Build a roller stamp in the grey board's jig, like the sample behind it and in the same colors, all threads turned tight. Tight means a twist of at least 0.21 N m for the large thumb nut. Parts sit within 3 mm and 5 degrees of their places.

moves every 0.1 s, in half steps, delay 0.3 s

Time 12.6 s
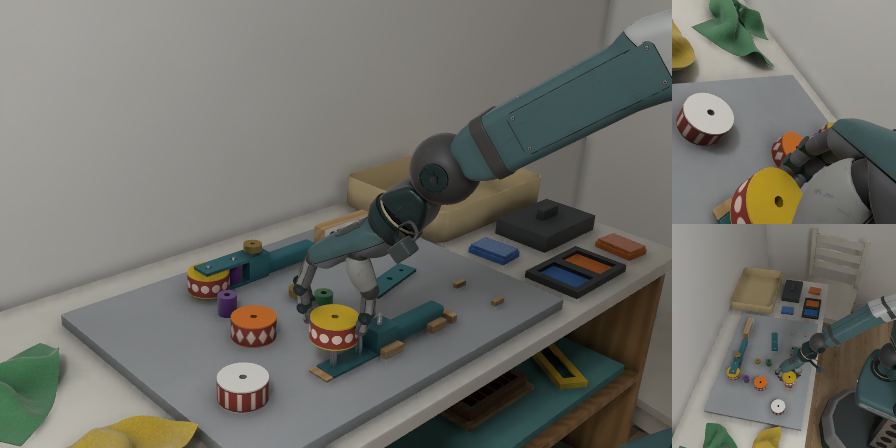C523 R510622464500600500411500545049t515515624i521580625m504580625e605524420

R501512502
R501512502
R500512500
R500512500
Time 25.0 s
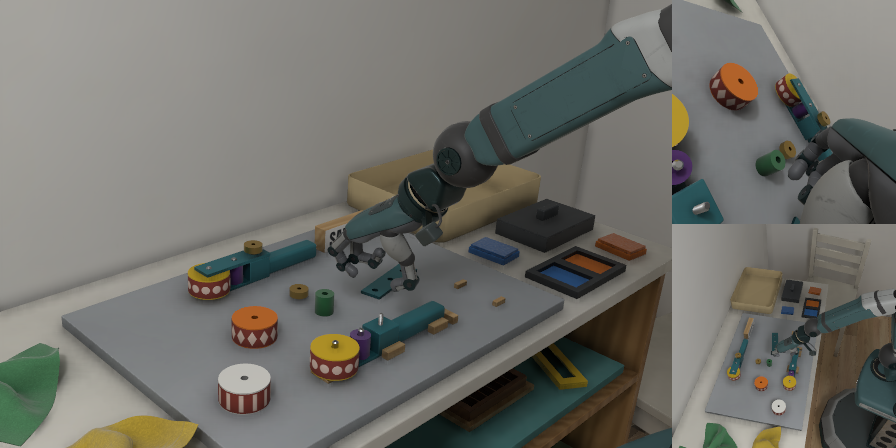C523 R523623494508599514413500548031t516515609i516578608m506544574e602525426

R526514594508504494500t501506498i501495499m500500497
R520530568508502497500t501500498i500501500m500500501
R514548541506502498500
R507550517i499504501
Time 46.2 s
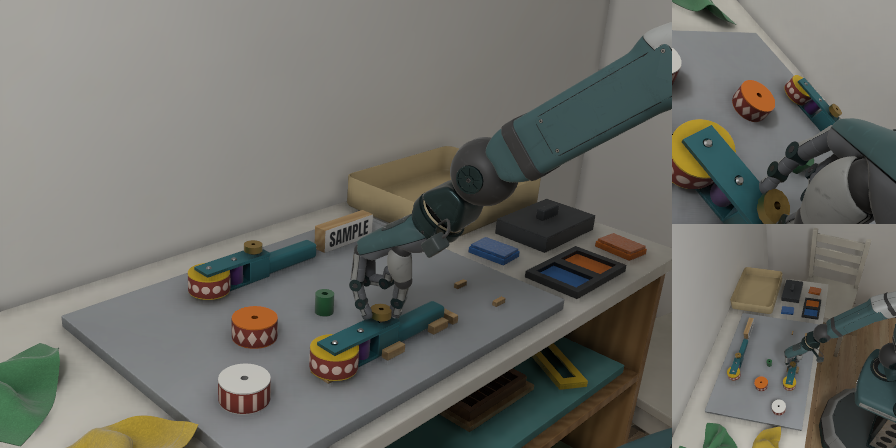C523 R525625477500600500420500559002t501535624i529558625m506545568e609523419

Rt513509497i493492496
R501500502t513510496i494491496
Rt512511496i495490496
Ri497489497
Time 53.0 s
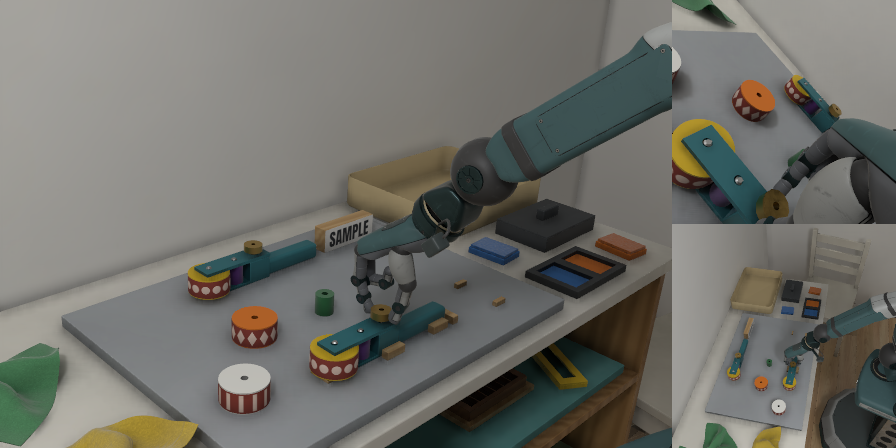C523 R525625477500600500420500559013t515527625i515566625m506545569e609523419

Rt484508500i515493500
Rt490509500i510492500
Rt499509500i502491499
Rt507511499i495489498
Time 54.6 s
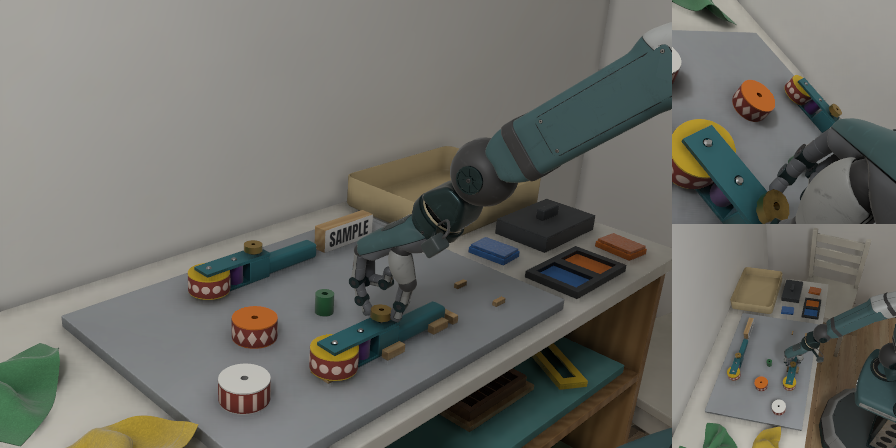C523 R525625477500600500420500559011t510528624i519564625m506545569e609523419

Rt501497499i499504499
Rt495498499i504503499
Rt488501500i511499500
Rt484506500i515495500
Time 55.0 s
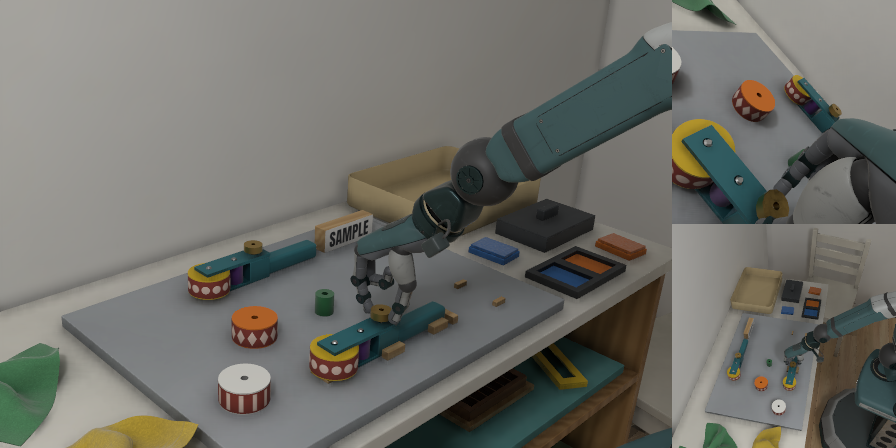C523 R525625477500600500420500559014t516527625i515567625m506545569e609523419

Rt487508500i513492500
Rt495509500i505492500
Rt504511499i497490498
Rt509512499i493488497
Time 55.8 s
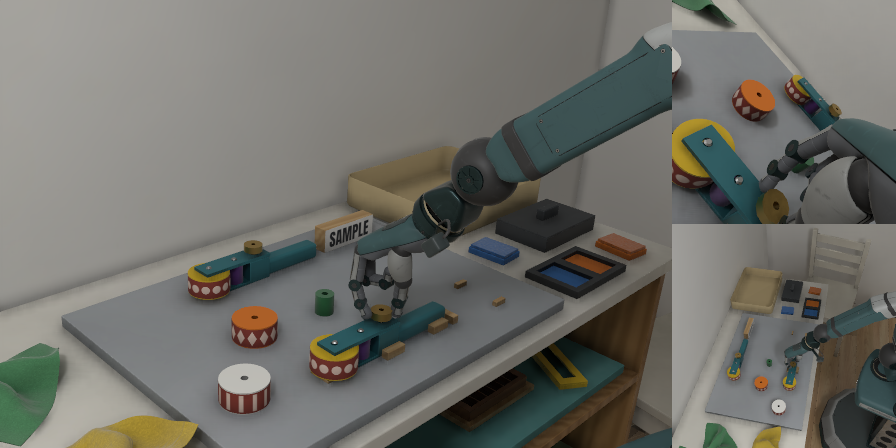C523 R525625477500600500420500559002t501535624i529559625m506545569e609523419

Rt512508497i493493496
Rt513509497i493492496
Rt513510497i493491497
Rt512512497
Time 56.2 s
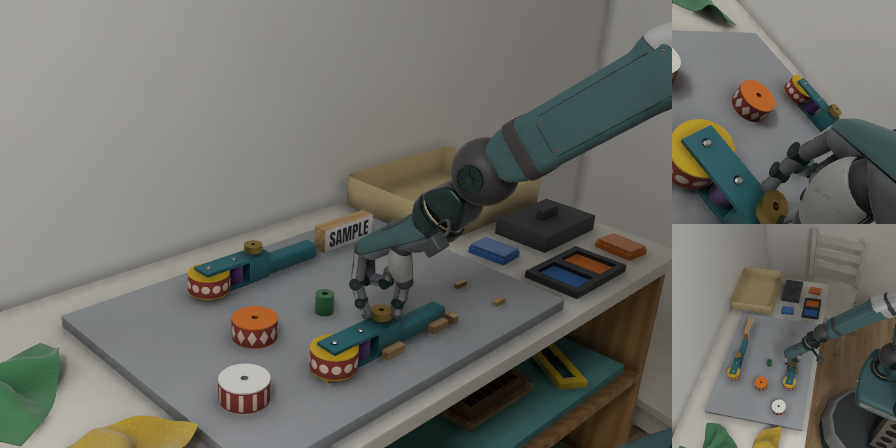C523 R525625477500600500420500559005t503532625i527560625m506545569e609523419

Rt511513497i497489497
Rt506501500i497500500
Rt504498499i498503499
Rt503497499i499504499
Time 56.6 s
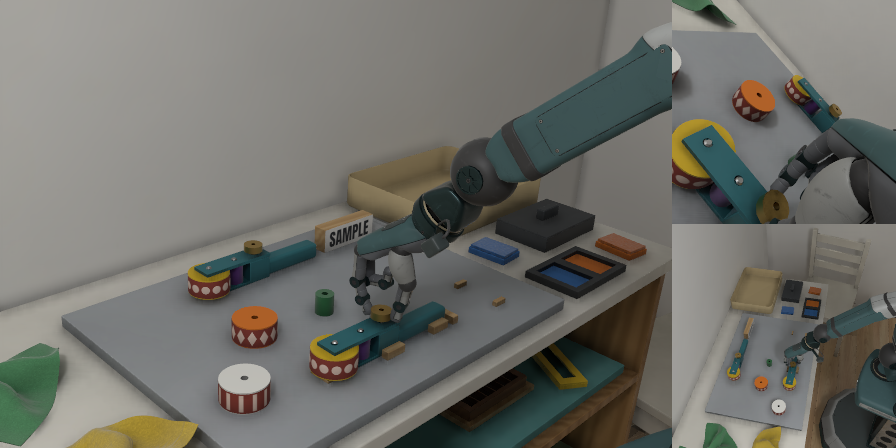C523 R525625477500600500420500559012t511528625i518564625m506545569e609523419

Rt499498499i503503499
Rt491500500i509500500
Rt485504500i514496500
Rt485508500i514493500
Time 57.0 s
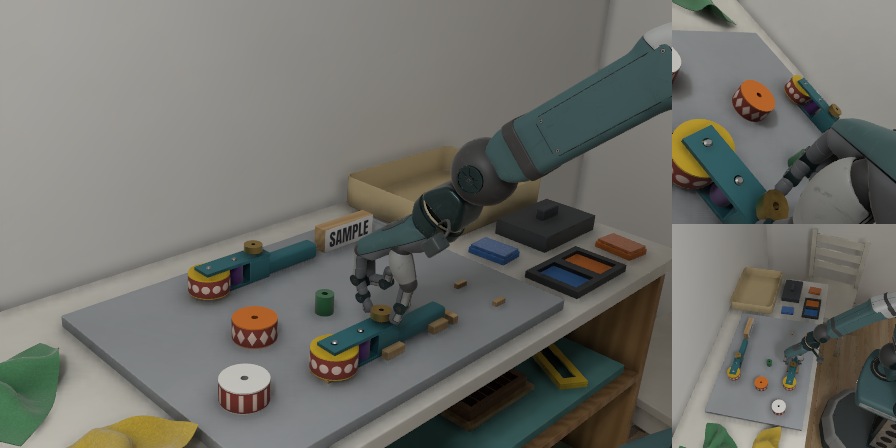C523 R525625477500600500420500559016t516525624i515568625m506545569e609523419

Rt492509500i508492500
Rt501510499i500491499
Rt507512499i494488498
Rt509512499i493489497
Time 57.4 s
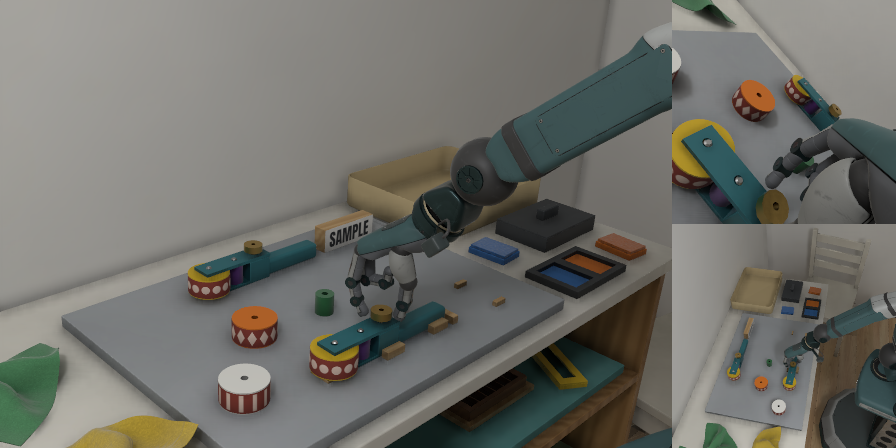C523 R525625477500600500420500559012t502528624i529565625m506545569e609523419

Rt510507500i494492498
Rt511507499
Rt511507499i494493497
R500502500t512508497i494492496
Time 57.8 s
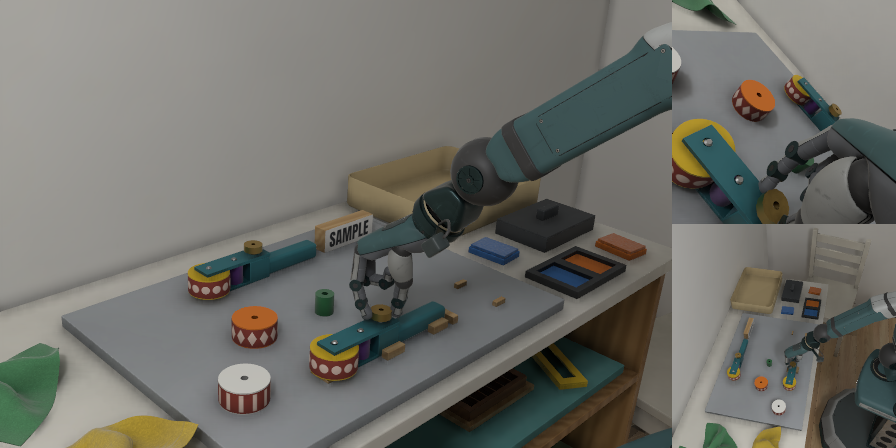C523 R525625477500600500420500559001t501535624i529558625m506545569e609523419

Rt512509497i493492496
Rt512510496i493491496
Rt511511496
Rt510512496i496490496
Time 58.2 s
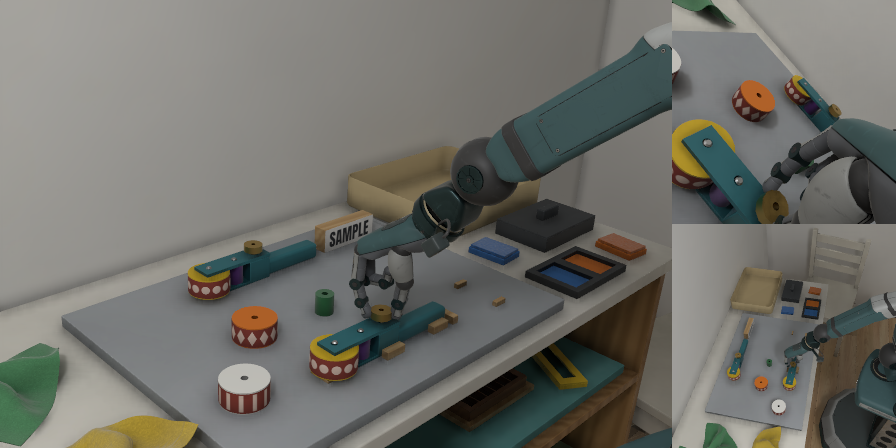C523 R525625477500600500420500559007t505531625i525561625m506545569e609523419

Ri499489497
Rt503499500i498502500
Rt502496500i499505500
Rt500496500i500505500
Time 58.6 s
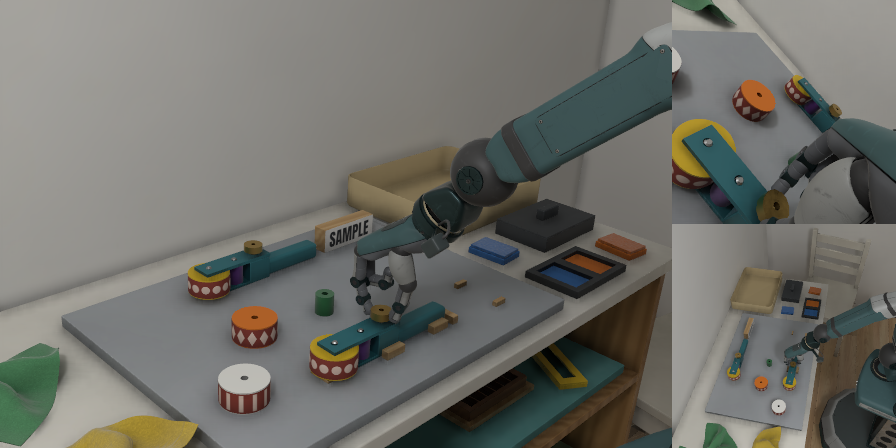C523 R525625477500600500420500559011t513528624i517564625m506545569e609523419

Rt494498500i506502500
Rt487502500i512498500
Rt484507500i515493500
Rt489509500i511492500
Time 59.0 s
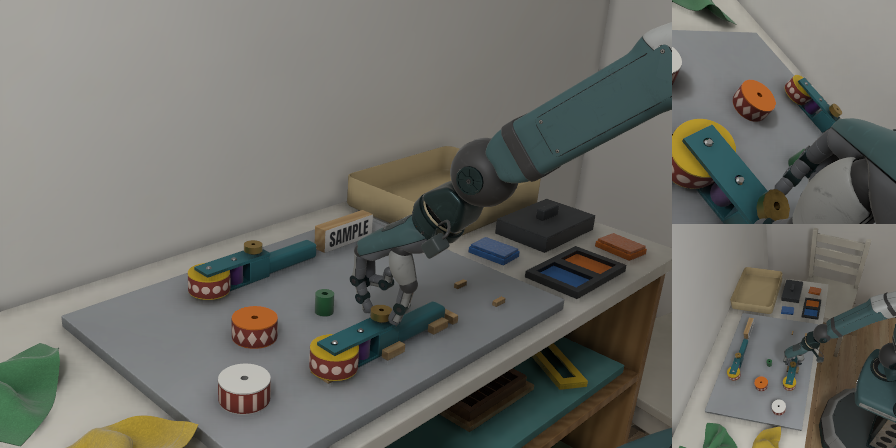C523 R525625477500600500420500559016t516525624i515568625m506545569e609523419

Rt497509500i503492499
Rt505511499i496490498
Rt509512499i493488497
Rt511507500i495492498
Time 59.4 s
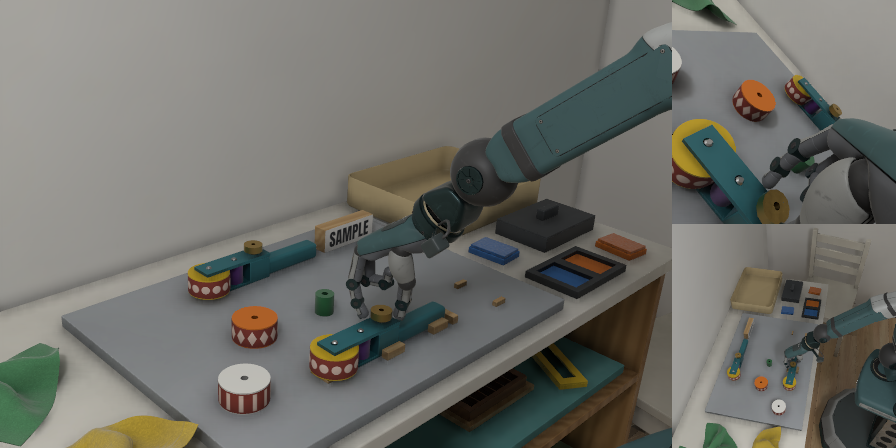C523 R525625477500600500420500559009t500530624i531563625m506545569e609523419

Rt510506499i495493497
Rt511507499i495493497
Rt511507498i494493497
Rt512508497i494493496
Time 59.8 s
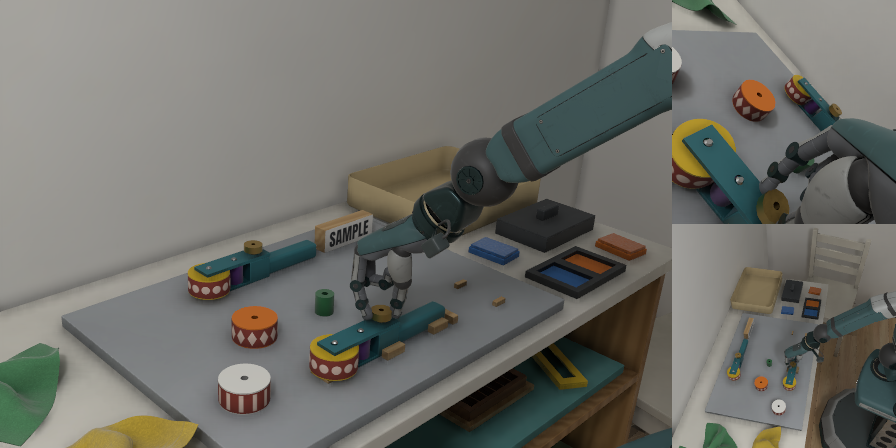C523 R525625477500600500420500559002t501535625i529558625m506545569e609523419

Rt513509497i493492496
Rt513510497i494491497
Ri495490497
Rt510513496
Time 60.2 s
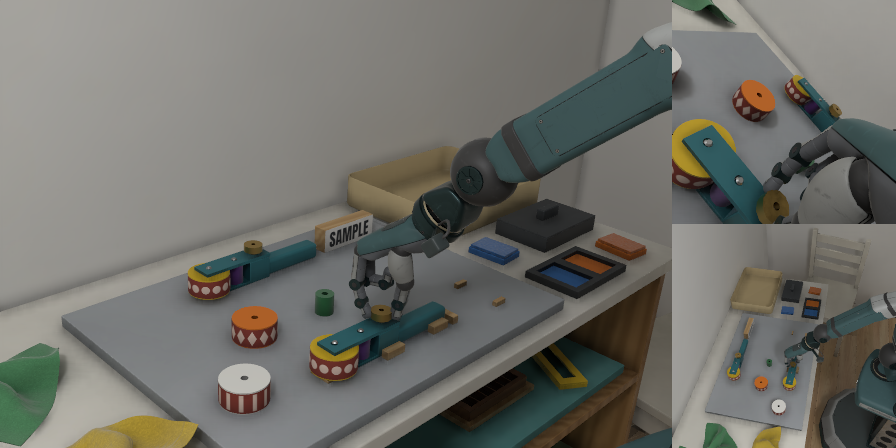C523 R525625477500600500420500559007t505531625i524561625m506545569e609523419

Rt505500500i497501500
Rt503497500i498504500
Rt502496499i499505499
Rt496497499i503503499
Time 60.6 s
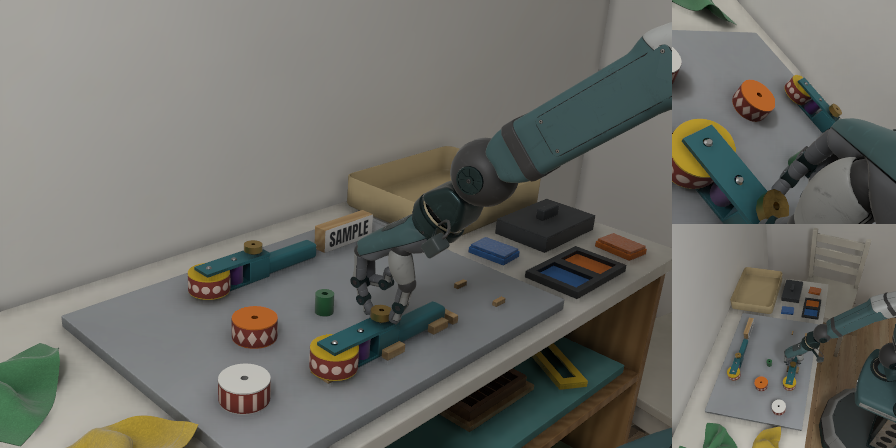C523 R525625477500600500420500559011t514528625i516564625m506545569e609523419

Rt489500500i510500500
Rt484505500i514495500
Rt486508500i514492500
Rt494509500i507492500
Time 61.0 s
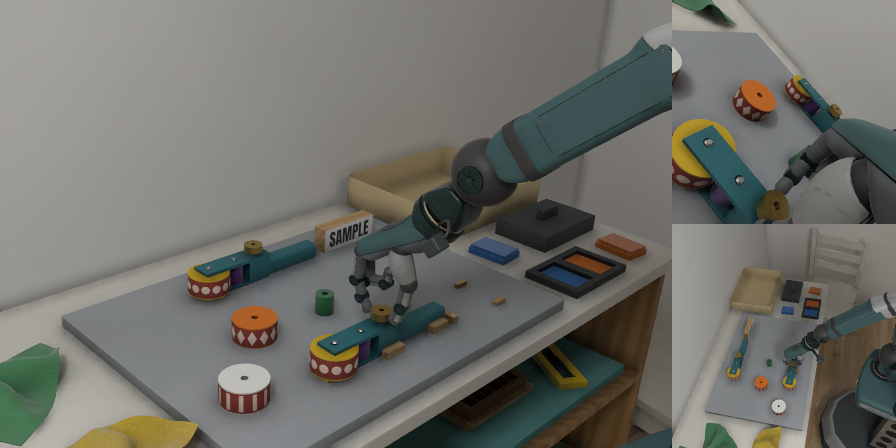C523 R525625477500600500420500559017t516525624i516569625m506545569e609523419

Rt503511500i499491499
Rt508512499i493489497
Rt511508499
hold
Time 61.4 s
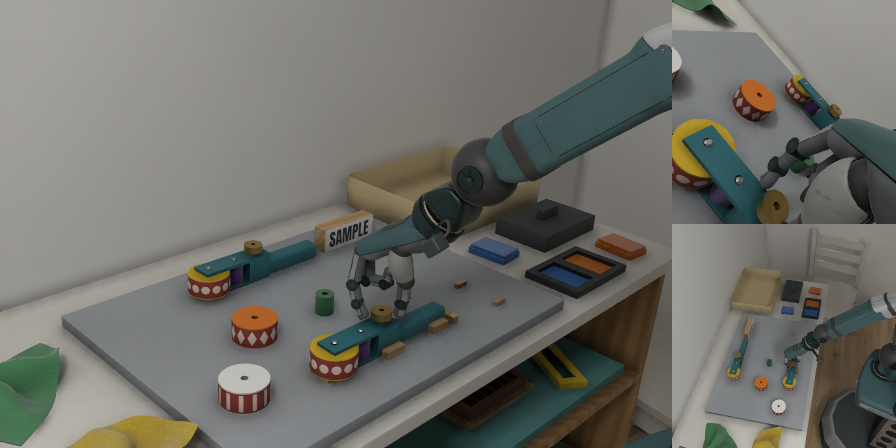C523 R525625477500600500420500559007t499531624i532562625m506545569e609523419

Rt510507499i495492497
Rt511507498i494493497
Rt512508498i493493497
Rt513509497i493492496
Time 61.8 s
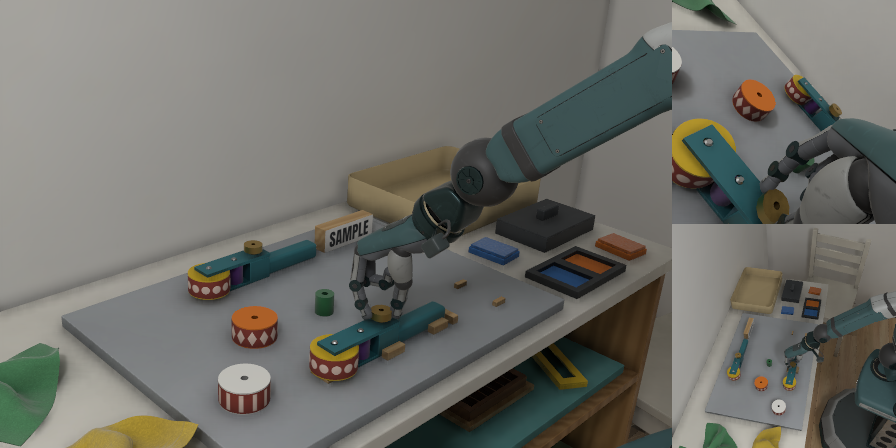C523 R525625477500600500420500559003t502534624i529559625m506545569e609523419

Rt513510497i494491497
Rt512511496i494490496
Rt511513496
Rt506501500i497501500
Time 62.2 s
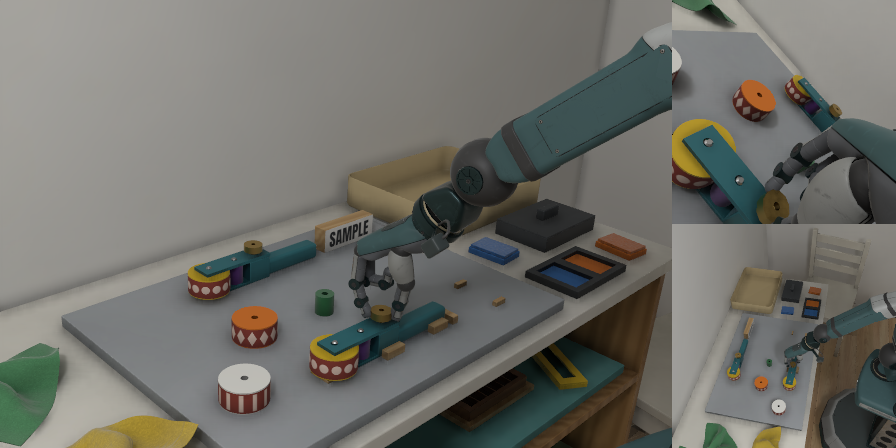C523 R524625477500600500420500559008t506530625i523562625m506545569e609523419

Rt503499500i498503500
Rt502496500i499504500
Rt499497499i501503499
Rt492499500i507501500
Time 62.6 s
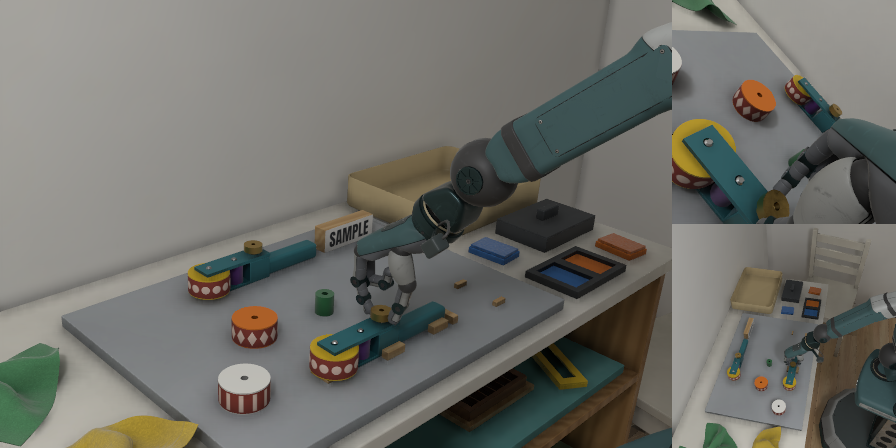C523 R525625477500600500420500559012t515528625i516565625m506545569e609523419

Rt485504500i513497500
Rt484507500i515493500
Rt490509500i510492500
Rt499510499i502491499
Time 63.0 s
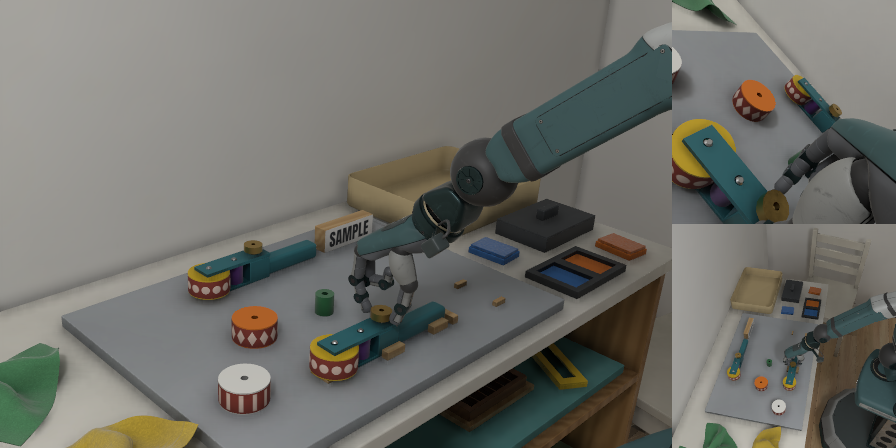C523 R525625477500600500420500559017t514524624i517569625m506545569e609523419

Rt507512499i495489498
Rt510512499i493488497
Rt511507499i494492497
Ri494492497
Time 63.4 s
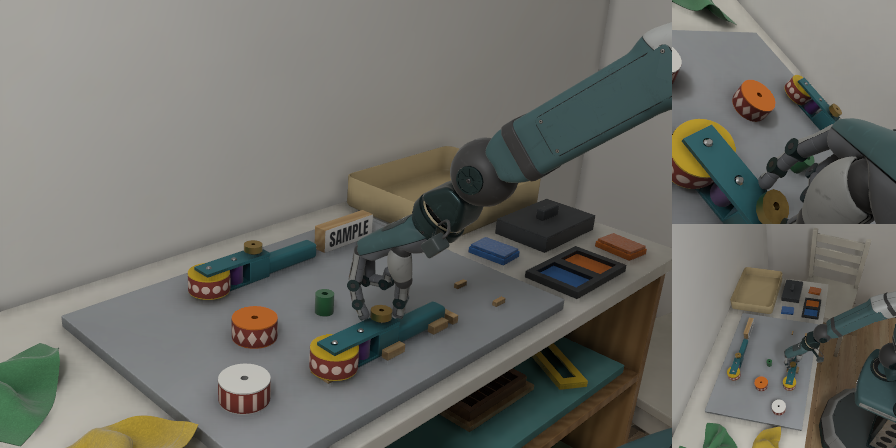C523 R525625477500600500420500559004t499533625i532560625m506545569e609523419

Rt511507498i494493496
Rt512508498i494493497
Rt512509497i493492496
Rt513510497i493491496
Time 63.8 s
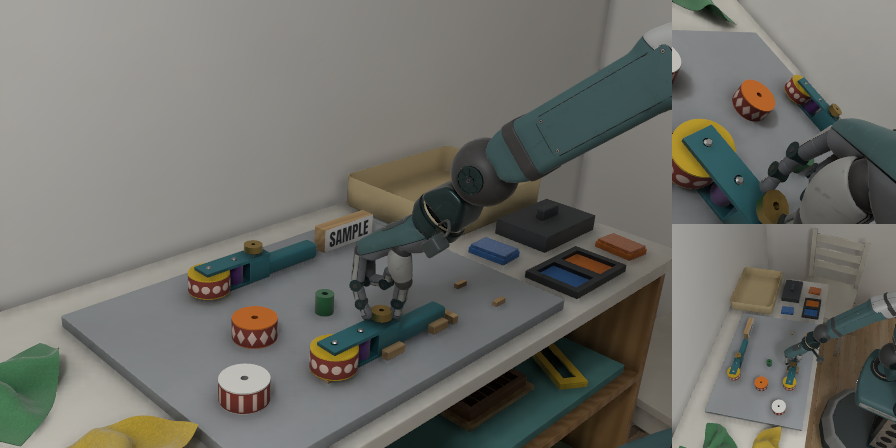C523 R525625477500600500420500559004t502533625i528559625m506545569e609523419

Rt513511497i494490497
Ri496489497
Rt510513496i498489497
Rt504500499i497501499
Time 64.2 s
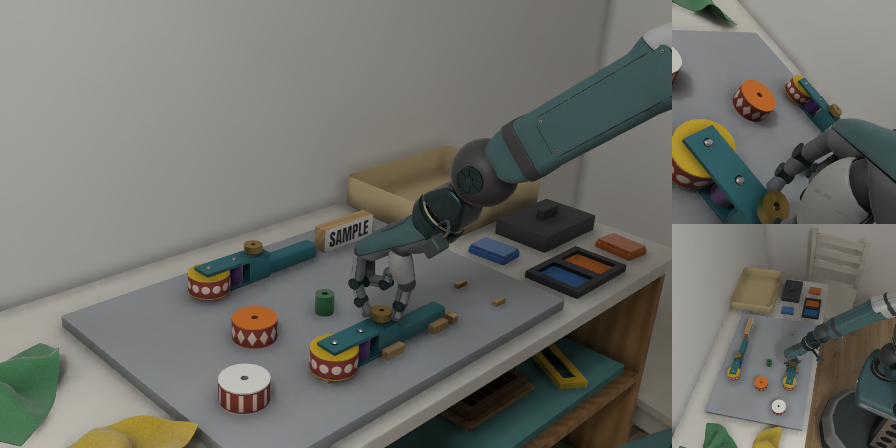C523 R524625477500600500420500559010t507529624i521563625m506545569e609523419

Rt502497499i498504499
Rt500496500
Rt495498500i505502500
Rt488501500i511499500
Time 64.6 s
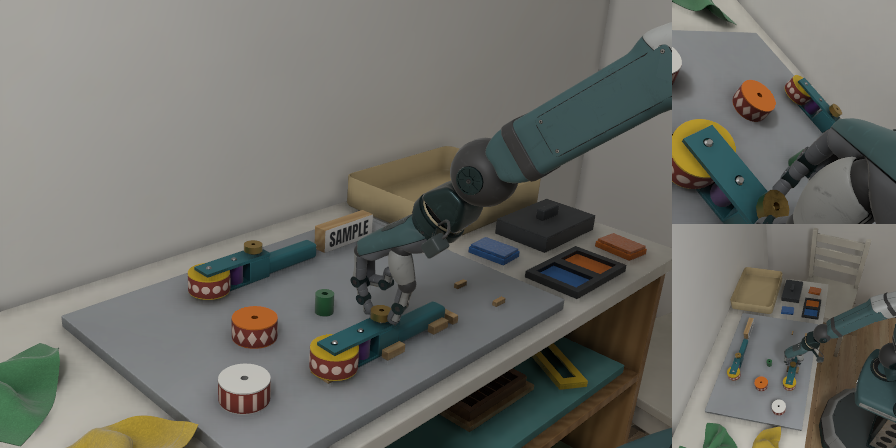C523 R524625477500600500420500559012t516528625i516565625m506545569e609523419

Rt484506500i515495500
Rt487508500i513493500
Rt495509500i505492500
Rt504511499i497490498
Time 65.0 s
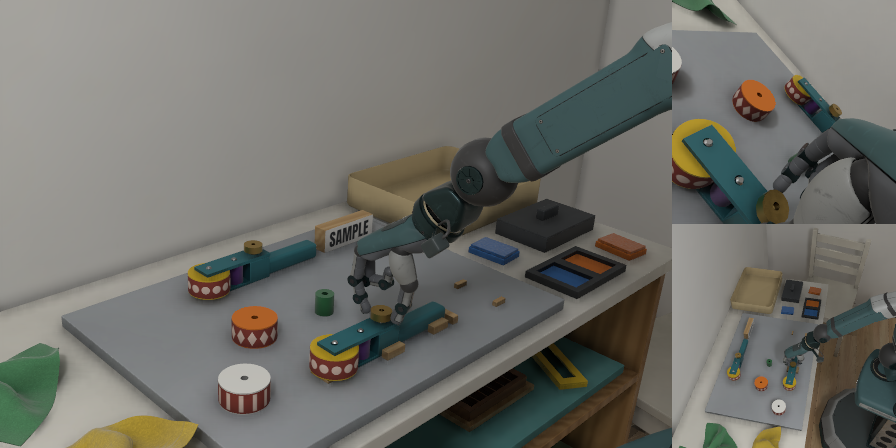C523 R525625477500600500420500559017t511525624i520568625m506545569e609523419

Rt509512499i493488497
Rt511508500
Ri495492497
Rt511507498i495492497
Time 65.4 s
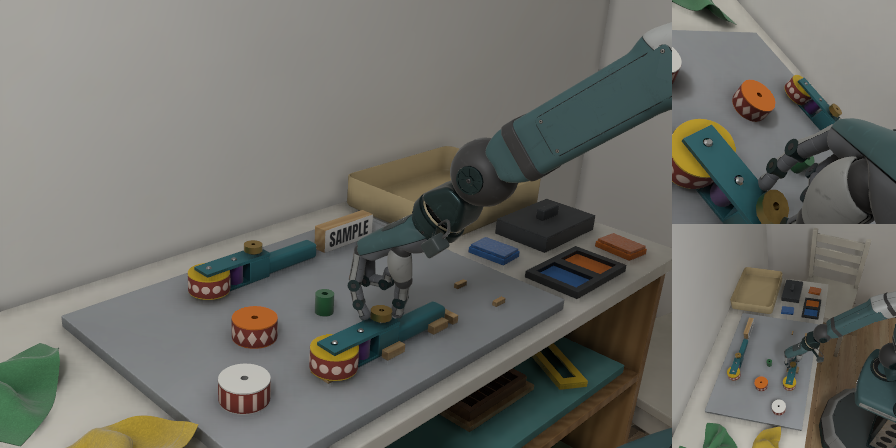C523 R525625477500600500420500559003t500534624i531559625m506545569e609523419

R500502500t511508498i493493497
Rt513508497i493493496
Rt513509497i493492496
Rt513511497i494491497
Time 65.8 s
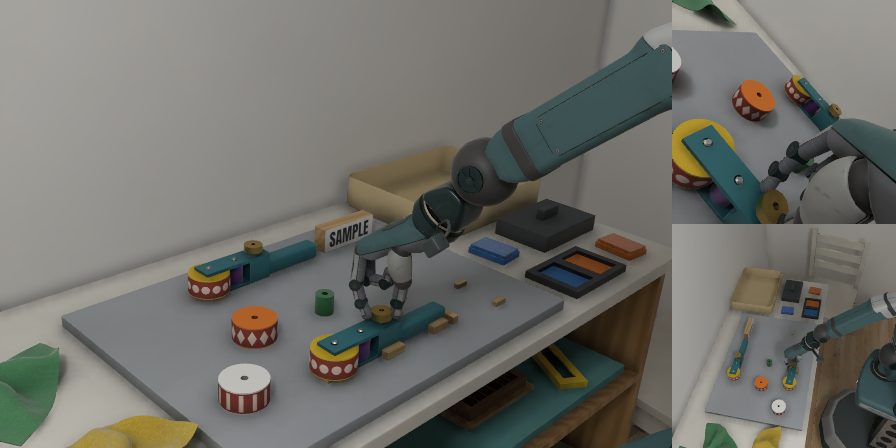C523 R525625477500600500420500559004t502533625i528559625m506545569e609523419

Rt512512497i494490497
hold
Rt506501500i497500500
Rt504498499i499503500
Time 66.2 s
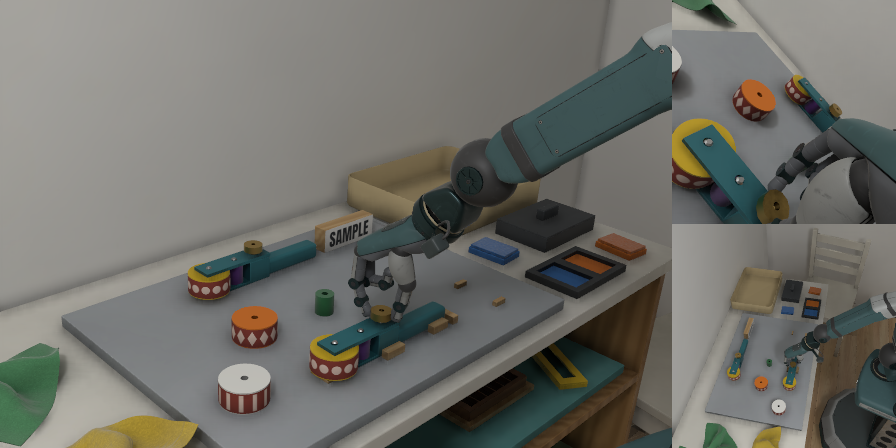C523 R525625477500600500420500559010t509529625i521564625m506545569e609523419

Rt502497499i499504500
Rt498498499i502503499
Rt491500500i509500500
Rt485504500i514496500
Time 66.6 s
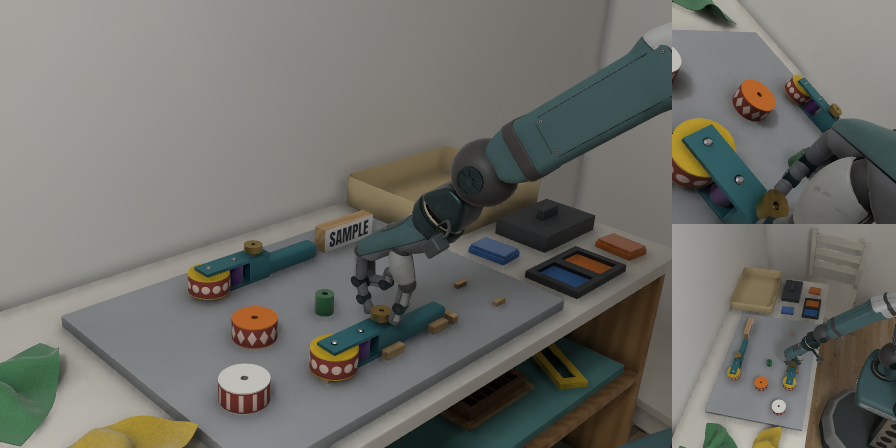C523 R525625477500600500420500559014t515526625i515567625m506545569e609523419

Rt485508500i514493500
Rt492509500i508492500
Rt501510500i500491499
Rt508512499i495488497
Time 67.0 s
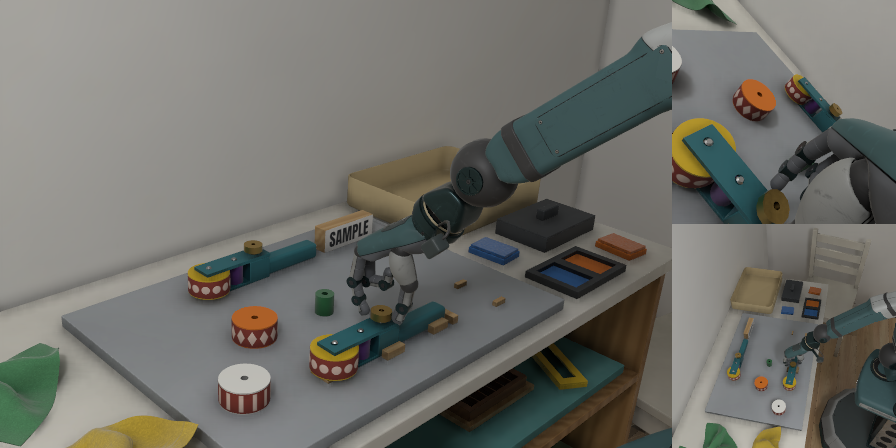C523 R525625477500600500420500559016t507525624i524568625m506545569e609523419

Rt509511498i493489496
Rt510507499i494492497
Rt511506499
Rt512507499i495493497
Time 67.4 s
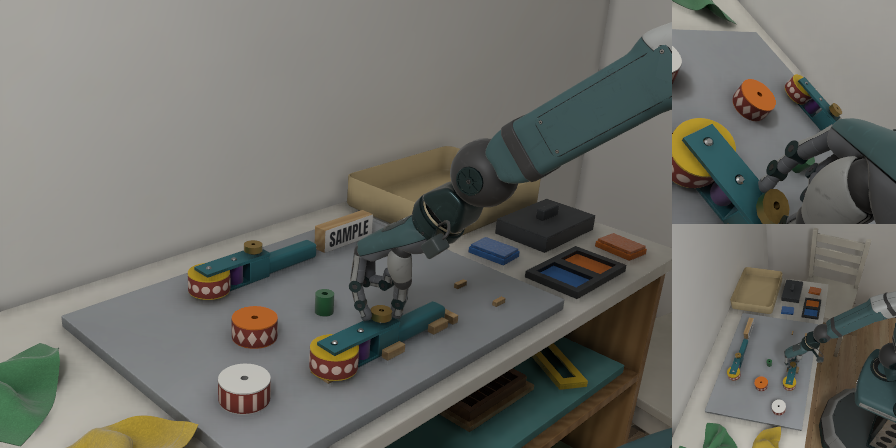C523 R525625477500600500420500559002t500535625i530558625m506545569e609523419

Rt512508498i494493497
Rt512509497i493492496
Rt512510496i493492496
Rt511511496i494490496
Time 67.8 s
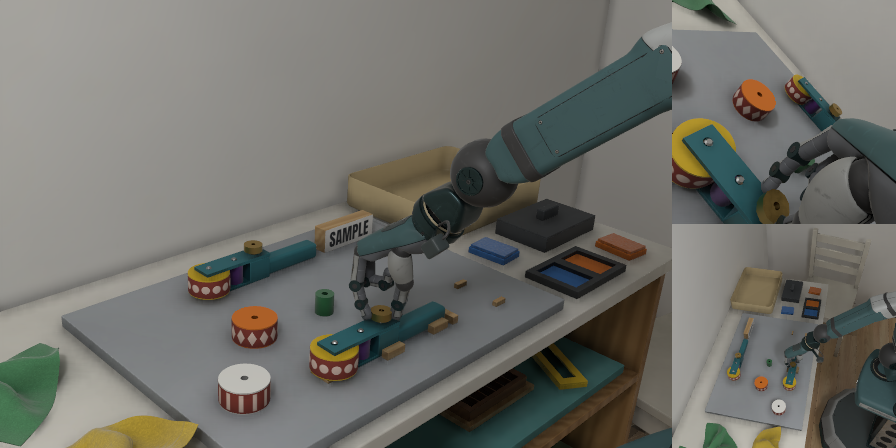C523 R525625477500600500420500559005t504532625i527560625m506545569e609523419

Rt510512497i496490497
hold
Rt503499500i498502500
Rt502496500i499505500
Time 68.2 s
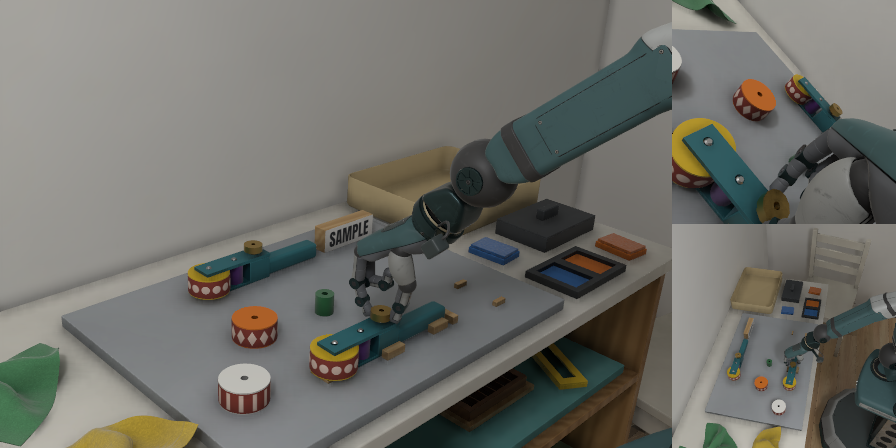C523 R525625477500600500420500559010t511529624i518564625m506545569e609523419

Rt500496500i500505500
Rt494498500i506502500
Rt487502500i512498500
Rt484507500i515494500
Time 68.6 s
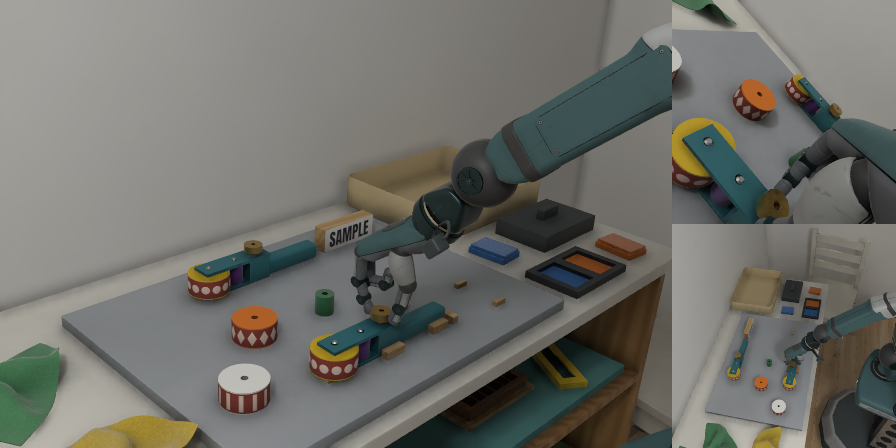C523 R525625477500600500420500559014t516527625i515566625m506545569e609523419

Rt488509499i511492499
Rt497510499i503491499
Rt505511499i496489498
Rt509511499i493488497
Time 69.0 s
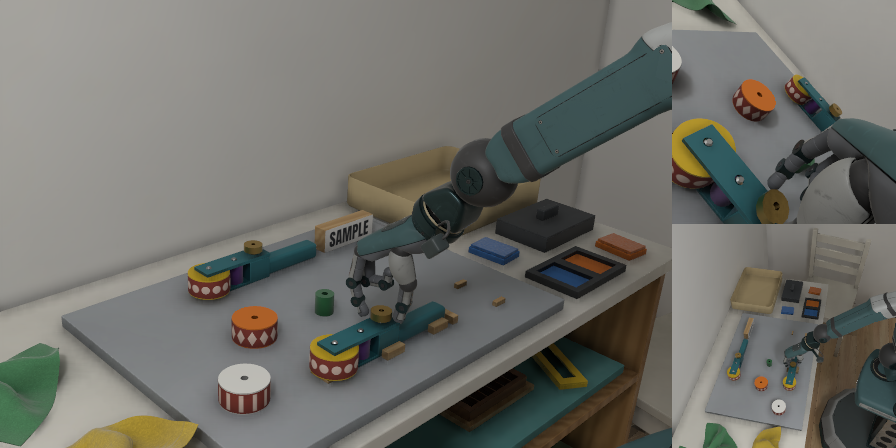C523 R525625477500600500420500559014t504527625i527566625m506545569e609523419

Rt511507500i495492498
hold
Rt511506499i495493497
Rt512507498i494493497
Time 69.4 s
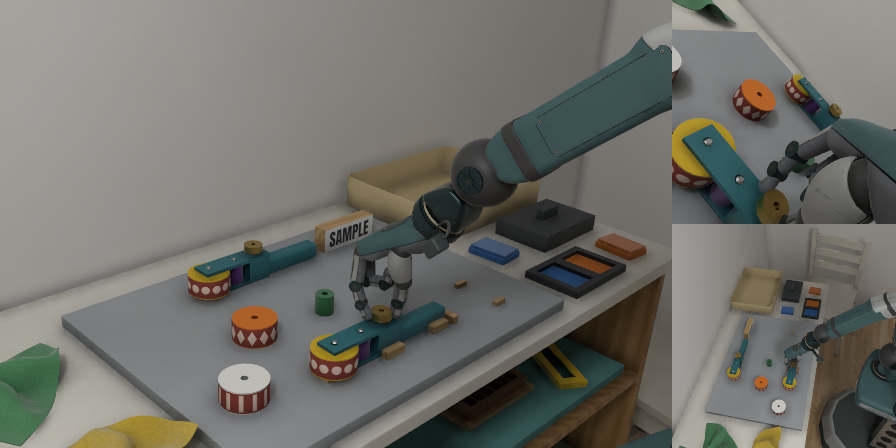C523 R525625477500600500420500559001t501535624i529558625m506545569e609523419

Rt513507497i493493496
Rt513509497i493492496
Rt513510497i494491497
Rt512512497i495490497
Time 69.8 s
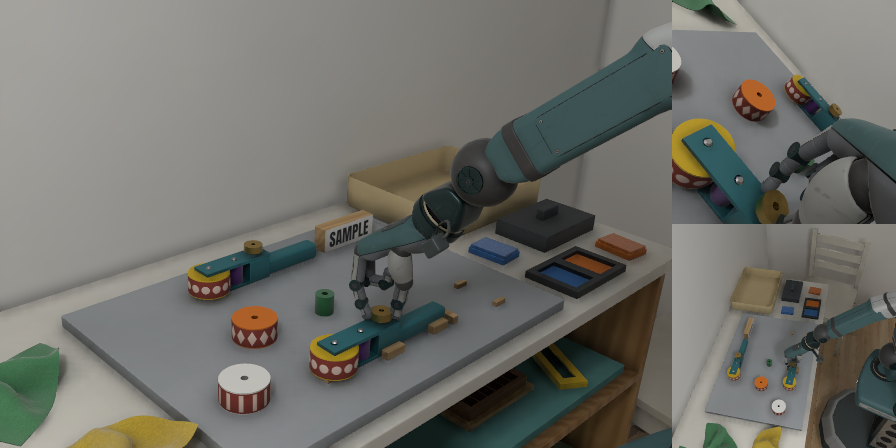C523 R525625477500600500420500559005t503533625i526560625m506545569e609523419

hold
Rt505500500i497501500
Rt503497499i498504499
Rt502496499i498505499
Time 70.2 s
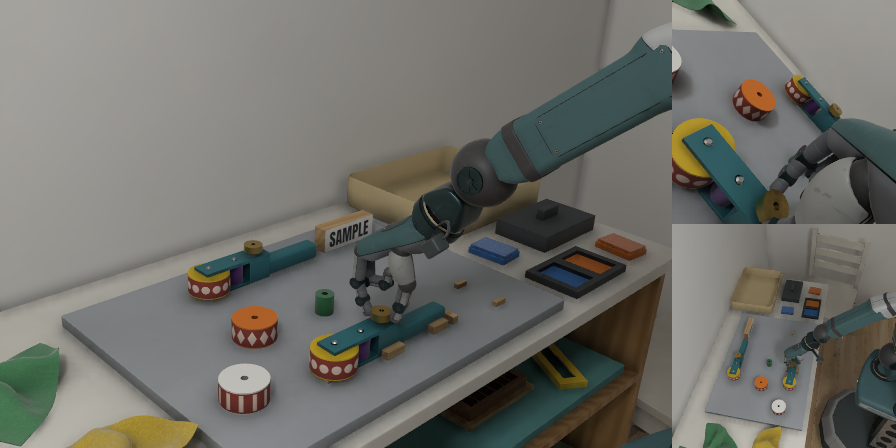C523 R525625477500600500420500559011t511528625i518564625m506545569e609523419

Rt497498500i503503500
Rt490500500i510500500
Rt485505500i515495500
Rt486508500i514492500
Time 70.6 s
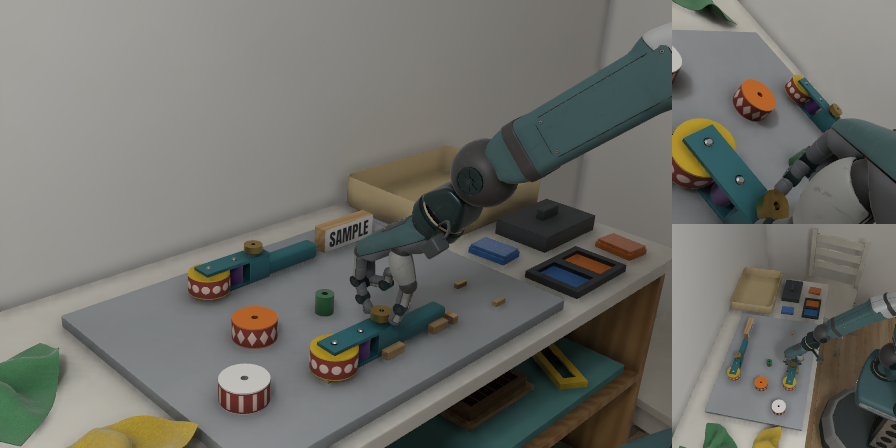C523 R525625477500600500420500559015t516526624i515568625m506545569e609523419

Rt493509500i506492500
Rt502511499i498490498
Rt508512499i493488497
Rt511508500
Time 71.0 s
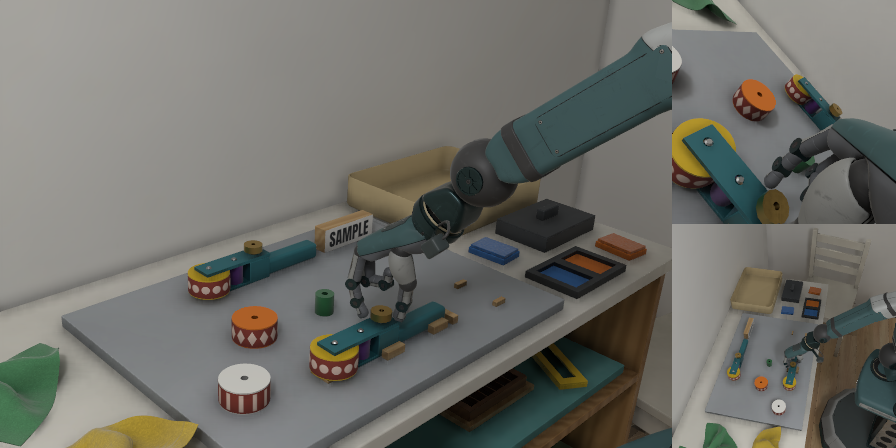C523 R525625477500600500420500559011t502528625i530565625m506545569e609523419

Ri495492498
Rt510507498i495493497
Rt511508498i494493497
Rt512508497i494493496
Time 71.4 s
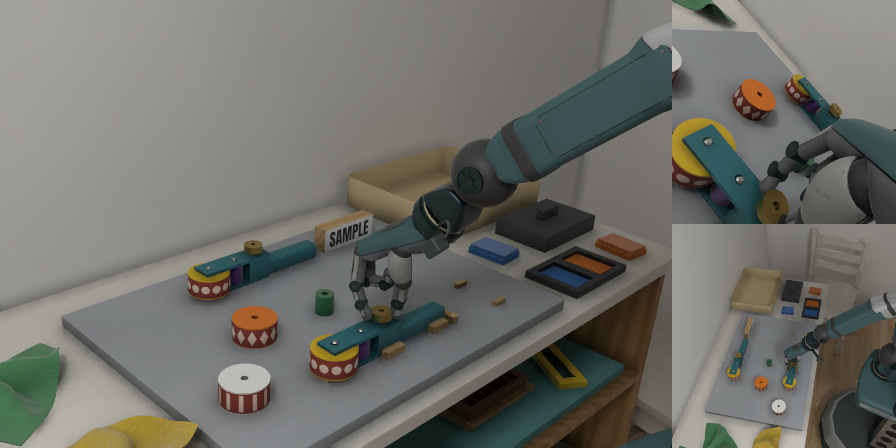C523 R525625477500600500420500559002t501534625i529558625m506545569e609523419

Rt512509497i493492496
Rt513510497i493491497
Rt512511497i494490497
Rt511513497
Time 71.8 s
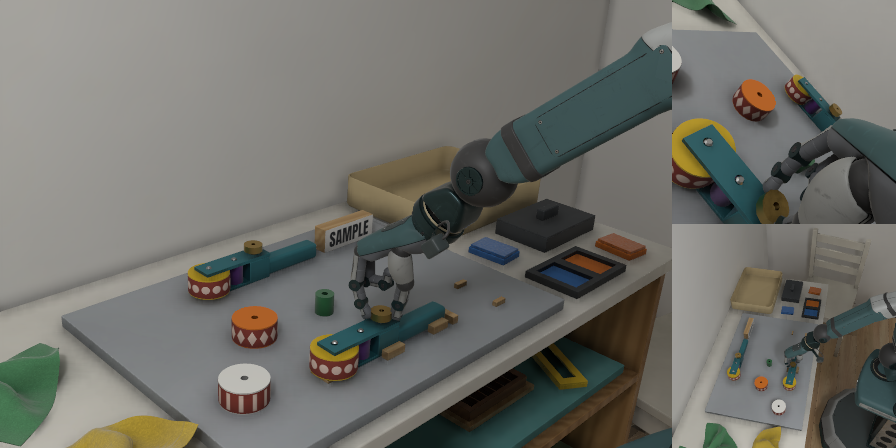C523 R525625477500600500420500559006t504531624i525561625m506545569e609523419

Rt506501499i497500499
Rt504499499i499503499
Rt503497499i499505500
Rt499497500i501503500
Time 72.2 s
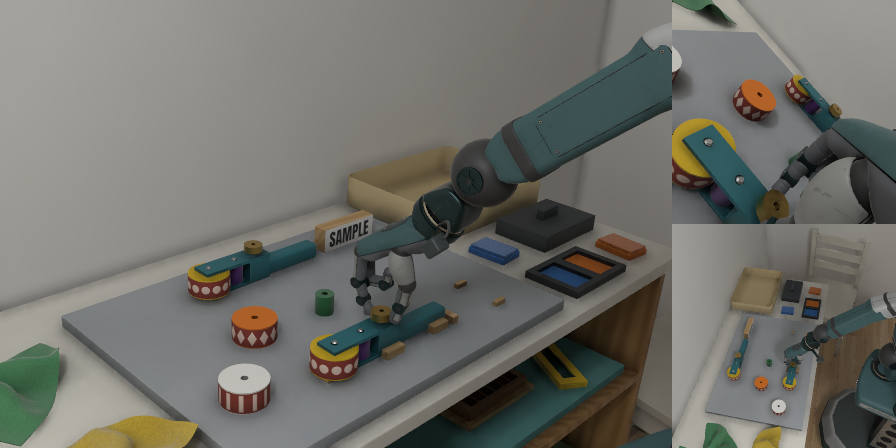C523 R525625477500600500420500559012t513528625i516564625m506545569e609523419

Rt492499500i507501500
Rt485503500i513497500
Rt484507500i515493500
Rt490509500i510492500
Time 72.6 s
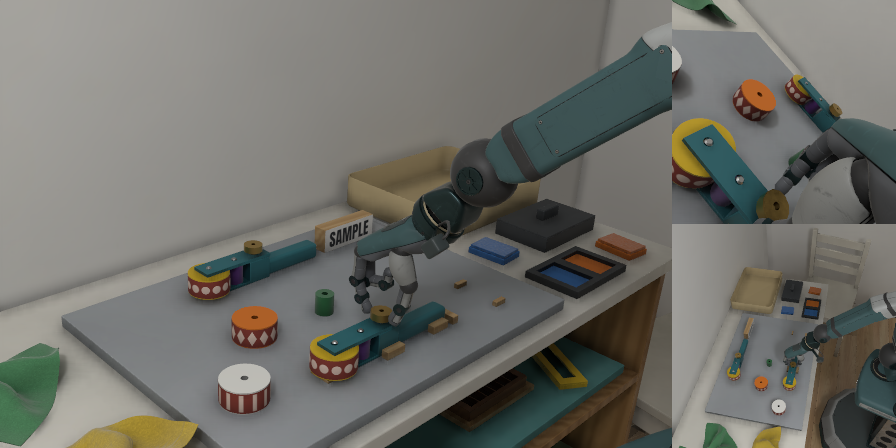C523 R525625477500600500420500559016t517525624i515569625m506545569e609523419

Rt499510500i501491499
Rt507512499i495489498
Rt510512499i493488497
Rt510508499i494492497
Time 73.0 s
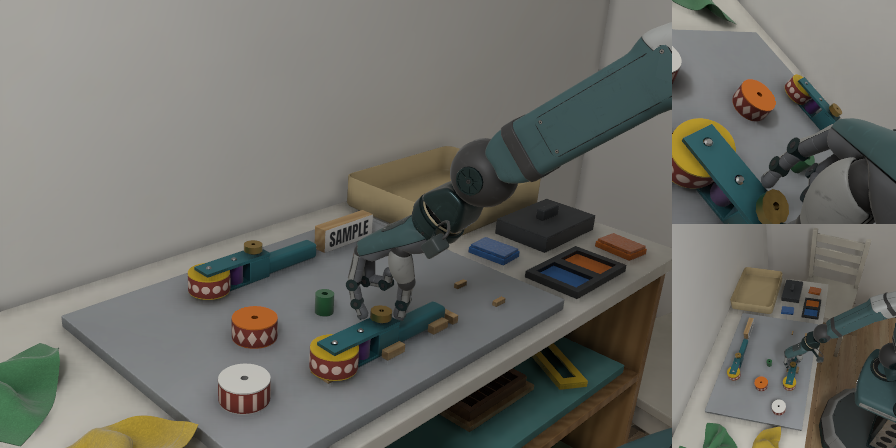C523 R525625477500600500420500559009t499530624i532563625m506545569e609523419

Rt510507499
Rt511507499i494493497
Rt512508498i494493497
Rt513508497i493492496
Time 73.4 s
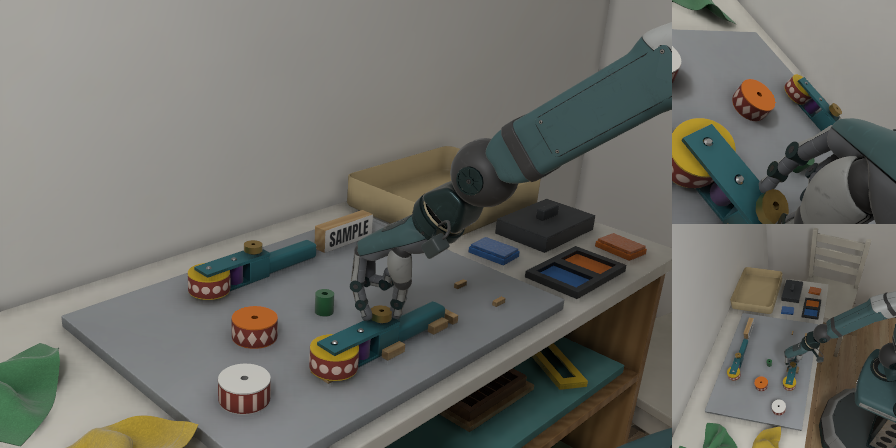C523 R525625477500600500420500560002t501534625i529559625m506545569e609523419

Rt513509497i493492496
Rt513511496i494490496
Rt511513496i495489496
Rt510514496i498489497
